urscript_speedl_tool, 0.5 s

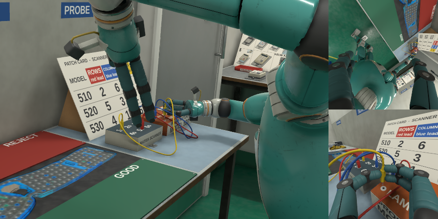R 33 449 1628, -97 4 -23, -23 -6 97, 4, tips 0 -12 129, 12 10 130, -12 10 130. L -48 179 778, 14 82 55, -43 -45 78, 126, tips 0 75 145, 12 -74 147, -12 -74 147. Base. Camera 542, 2 27 96, 100 -8 0

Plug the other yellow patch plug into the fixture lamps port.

speedl(in_tool([-0.030, 0.001, -0.002, 0.00, 0.02, -0.03]), a=5) # right
rq_move(255) # right
set_thumb([0.000, 0.000, 0.000]) # right
set_index([0.000, 0.000, 0.000]) # right
set_middle([0.000, 0.000, 0.000]) # right
speedl(in_tool([0.000, 0.000, 0.000, 0.00, 0.00, 0.00]), a=5) # left
rq_move(0) # left
set_thumb([0.000, 0.000, 0.000]) # left
set_index([0.000, 0.000, 0.000]) # left
set_middle([0.000, 0.000, 0.000]) # left
set_base([0.000, 0.000, 0.000])
